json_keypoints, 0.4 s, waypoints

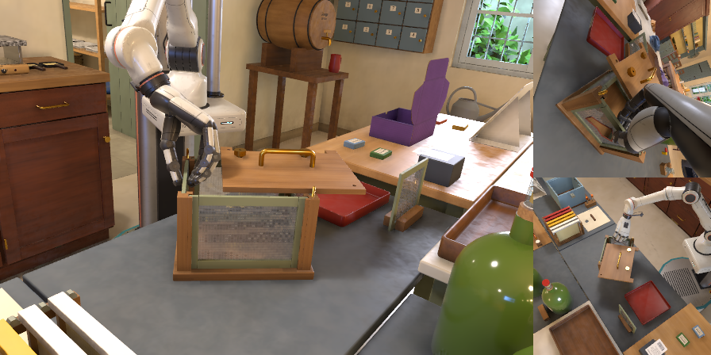R 685 -224 902, 33 -19 -92, 26 96 -10, 8, tips 21 50 177, 30 79 179, 6 78 178, -18 85 172, -39 84 155. Base. Camera 1534 -538 1282, -79 48 -38, 49 87 8
{"arm": {"points": [645.2, -201.3, 1012.8, 681.7, -237.5, 903.5, 688.9, -211.0, 900.7], "thumb": [21.2, 50.1, 176.7], "index": [30.2, 79.5, 178.8], "middle": [5.7, 78.4, 178.2], "ring": [-17.9, 84.7, 172.4], "little": [-39.3, 84.1, 155.2]}, "base": [0.0, 0.0, 0.000]}

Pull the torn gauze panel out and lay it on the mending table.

{"arm": {"points": [644.9, -202.1, 1012.8, 682.4, -234.7, 903.2, 687.7, -215.6, 901.1], "thumb": [22.3, 62.9, 173.0], "index": [29.1, 71.5, 175.4], "middle": [5.6, 73.6, 176.6], "ring": [-17.9, 72.2, 172.4], "little": [-39.3, 75.5, 155.2]}, "base": [0.0, -0.1, 0.000]}
